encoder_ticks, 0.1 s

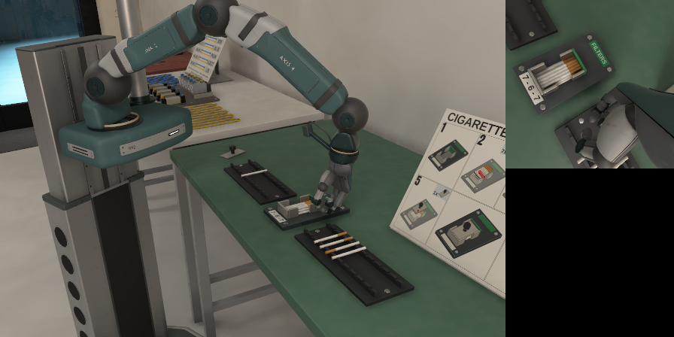R joints -21 57 76 55 -61, 561 166 59, -19 -63 -75, 3 76 -65, 4, tips 18 33 106, 18 61 108, 7 44 74. Torso joints 744. Base. Camera 1107 -672 590, -61 69 -38, 76 64 -6
1813,2694,2915,2677,1353,4,18,33,106,18,61,108,7,44,74,744,0,0,2048

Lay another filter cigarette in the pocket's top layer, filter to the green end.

1821,2727,2858,2746,1085,5,18,32,106,18,61,108,7,44,74,744,0,0,2048
